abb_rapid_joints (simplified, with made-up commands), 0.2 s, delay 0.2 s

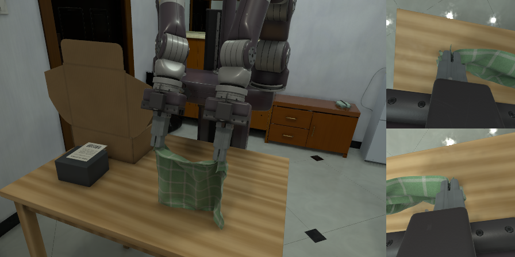R joints -26 4 62 66 -20 30 41, 500 -13 222, 37 0 -93, 1 -100 1, 2. L joints -7 11 37 96 -11 14 17, 503 144 224, 38 0 -92, -1 -100 0, 2. Torso joints 749. Base. Camera 998 258 510, -86 -31 -41, -36 93 4
T_ROB_R: MoveAbsJ [-26.5,4.3,61.6,65.5,-19.6,30.4,41.4], v10, fine, tool0;
T_ROB_R: g_MoveTo 2.1;
T_ROB_L: MoveAbsJ [-7.2,10.6,37.3,96.0,-11.3,13.8,17.3], v10, fine, tool0;
T_ROB_L: g_MoveTo 2.0;
Set_torso [749.0];
Set_base [0.0,0.0,0.0];

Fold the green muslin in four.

T_ROB_R: MoveAbsJ [-27.9,1.8,63.1,70.1,-16.2,30.9,40.7], v150, fine, tool0;
T_ROB_R: g_MoveTo 4.4;
T_ROB_L: MoveAbsJ [-7.5,9.0,38.3,100.4,-8.8,14.9,15.4], v150, fine, tool0;
T_ROB_L: g_MoveTo 3.5;
Set_base [-0.2,0.0,0.0];
